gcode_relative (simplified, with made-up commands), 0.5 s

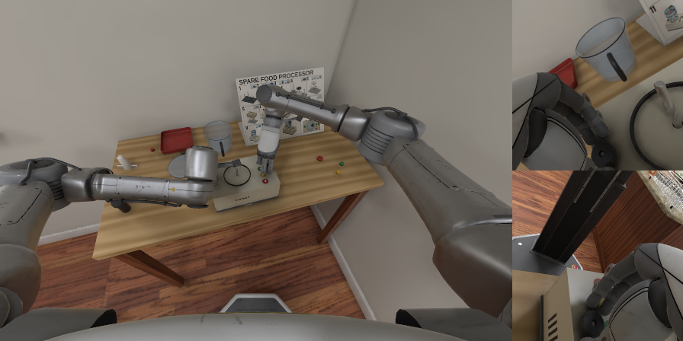R 600 -48 121, -1 2 -100, -96 29 2, 33, tips 14 26 134, 25 75 135, 6 75 136, -11 43 71. L 548 153 123, 2 -2 -100, -93 -36 -1, 33, tips 14 -26 134, 25 -75 135, 7 -75 135, -11 -43 71. Base. Head 0 52. Camera 133 1 686, 62 0 -79, 0 -100 0

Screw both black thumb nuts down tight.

T1 G91 G1 X-0.4 Y0.4 Z-0.1 A0.2 B0.3 C2.2 S33.5
T2 G91 G1 X-0.9 Y0.4 Z0.3 A0.3 B-0.2 C2.3 S33.3
